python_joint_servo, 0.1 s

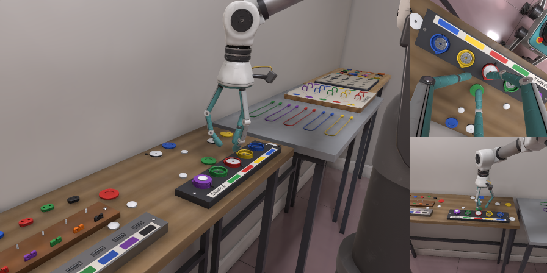R joints 66 71 -97 99 -105 62 122, 404 -364 60, 0 0 -100, -1 100 0, 35, tips 0 -24 200, 21 12 200, -21 12 200. Torso joints 508. Base. Camera 21 338 374, 51 -78 -35, -82 -56 6
arm.servo_j([1.145, 1.234, -1.697, 1.733, -1.824, 1.080, 2.133])
arm.gripper.move(0.035)
arm.move_thumb(0.000, -0.024, 0.200)
arm.move_index(0.021, 0.012, 0.200)
arm.move_middle(-0.021, 0.012, 0.200)
torso.move(0.508)
base.move(0.000, 0.000, 0.000)

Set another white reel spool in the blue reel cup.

arm.servo_j([1.161, 1.215, -1.686, 1.598, -1.751, 1.077, 1.521])
arm.move_index(0.022, 0.012, 0.200)
